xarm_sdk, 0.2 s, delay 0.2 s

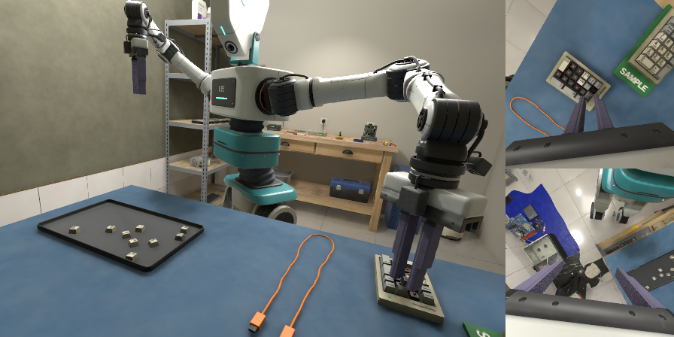R 394 -180 325, 0 0 -100, 0 100 0, 128. L 104 696 52, 1 -1 -100, 13 99 -1, 20. Camera 536 881 316, -51 -83 -25, -86 51 8
right.set_servo_cartesian([394.5, -179.8, 324.8, 179.9, 0.1, 180.0])
right.set_gripper_position(850)
left.set_servo_cartesian([104.0, 695.9, 51.5, -179.4, 0.4, 172.8])
left.set_gripper_position(136)

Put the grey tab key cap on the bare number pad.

right.set_servo_cartesian([394.5, -180.0, 324.7, 179.9, 0.0, 180.0])
left.set_servo_cartesian([96.5, 707.5, 49.4, -179.7, 0.1, 172.2])
left.set_gripper_position(0)
